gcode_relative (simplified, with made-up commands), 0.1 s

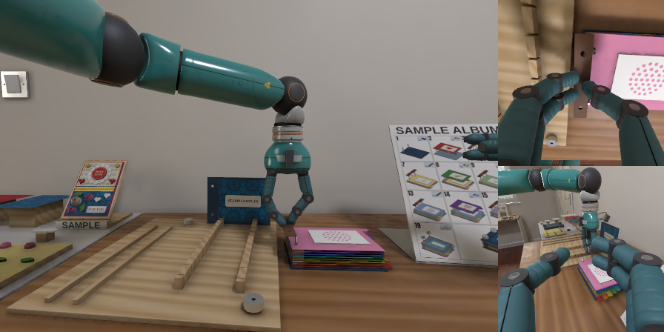R 633 -15 213, -21 98 0, 98 21 0, 25, tips 0 -22 145, 12 21 147, -12 21 147. L 603 269 76, 0 0 -100, 54 -84 0, 2, tips 0 9 146, 12 -10 147, -12 -10 147. Base. Head 36 4. Camera 172 54 213, 81 58 -8, 58 -81 0

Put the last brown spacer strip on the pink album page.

T2 G91 G1 X1.8 Y-4.1 Z-3.4 A0.0 B0.0 C0.0 S0.0
